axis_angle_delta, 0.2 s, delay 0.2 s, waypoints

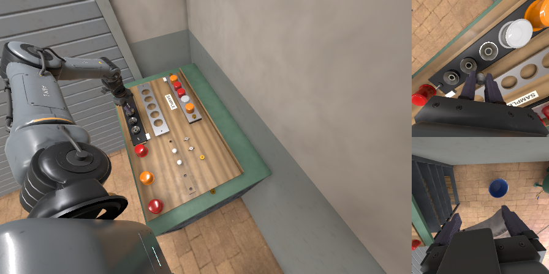R 362 -336 267, 0 0 -100, 0 -100 0, 94. L 166 784 113, 0 0 -100, 82 57 0, 23. Base. Head 55 61. Camera 197 54 830, 27 40 -87, 82 -57 0

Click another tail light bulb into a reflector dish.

right position: 0.0 0.0 0.1
left position: -1.5 4.2 0.0; rotation: 0.11 -0.01 -0.99 2.8; gripper: 0.0
base: 0.0 0.0 0.0
